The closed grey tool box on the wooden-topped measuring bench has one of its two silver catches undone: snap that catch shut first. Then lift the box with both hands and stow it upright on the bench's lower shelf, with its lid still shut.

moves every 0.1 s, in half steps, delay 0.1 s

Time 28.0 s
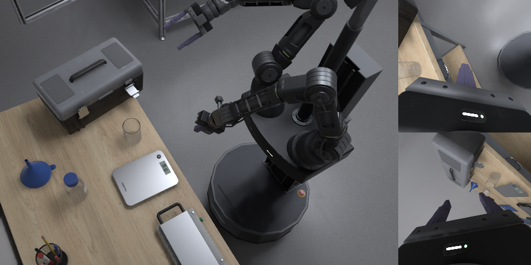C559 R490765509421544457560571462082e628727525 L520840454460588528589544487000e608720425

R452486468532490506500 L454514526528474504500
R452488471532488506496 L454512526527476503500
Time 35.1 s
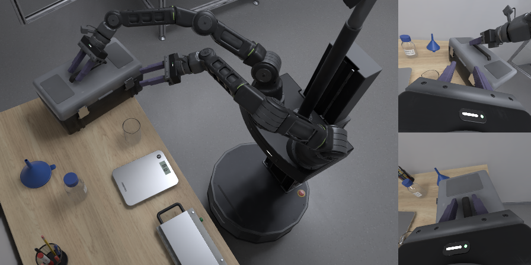C559 R398798483443562447432500573042e522758524 L464789478408538492491500600051e576748416

R502500499501500502497
hold
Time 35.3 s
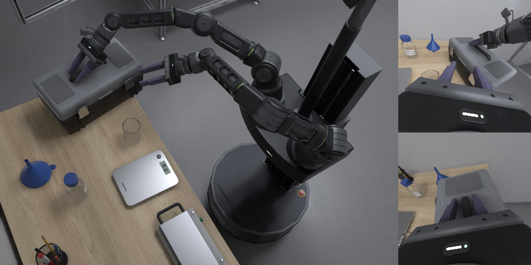C559 R398799482442562447432500573042e522758524 L464789478408538492491500600051e576748416

hold
hold
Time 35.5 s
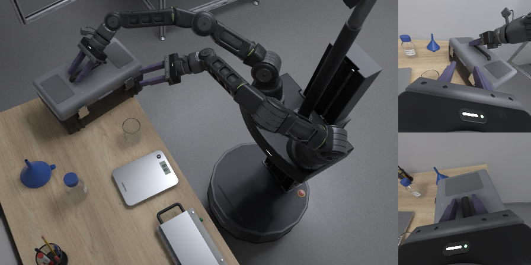C559 R398799482442562447432500573042e522758524 L464789478408537492491500600051e576748416

R504498499498500501460
R504498499498500501461
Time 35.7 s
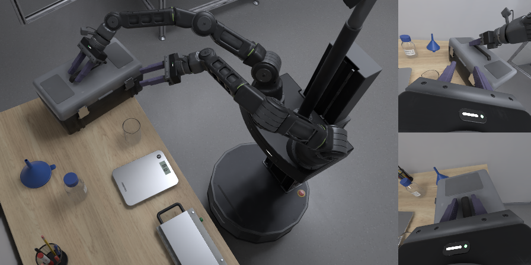C559 R398799482442562447432500573030e522758524 L464789478408537492491500600051e576748416

hold
hold
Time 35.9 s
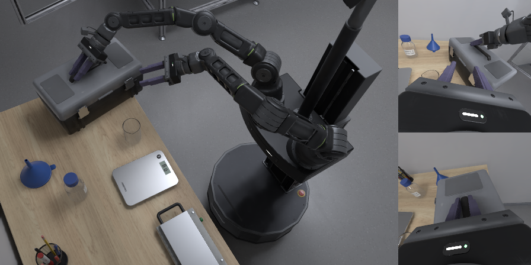C559 R398799483442561446432500573022e522758525 L464789478408537492491500600051e576748416

R506496498502502499500
R518496497502508496500
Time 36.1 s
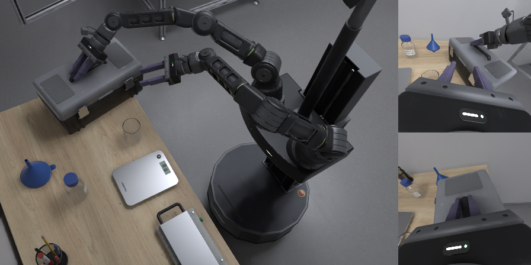C559 R398799483442562447432500574022e522758524 L464789478408538492491500600051e576748416

R532494499505514494500
R543494501509520491500
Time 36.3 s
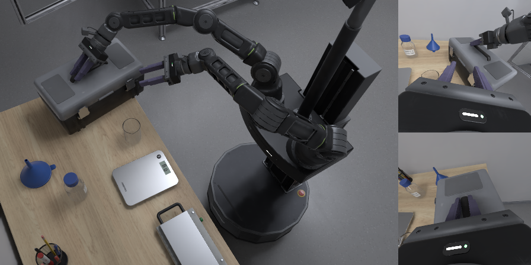C559 R399799482441563449435500576022e523756525 L464789478408538492491500600051e576748416

R546494506509524489500 L504498499
R548494507506524488500 L503500510
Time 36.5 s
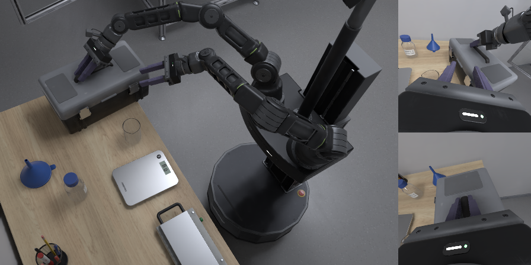C559 R405800483439567458444500583022e530745525 L464789478408537492491500600051e576748416

R543494508507526490500 L502504523500498500500
R543494508506524488500 L505504531
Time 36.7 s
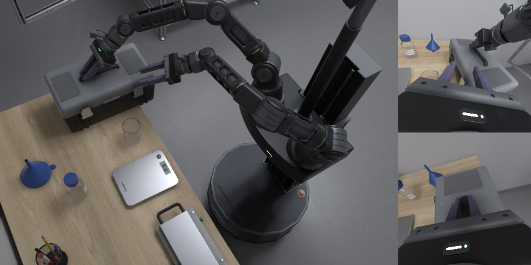C559 R409800484437570466453500588022e535739523 L464790481408538491490500600051e575749418

R541494509505526489500 L504504529500498500500
R540496511506526491500 L504504529500498500500
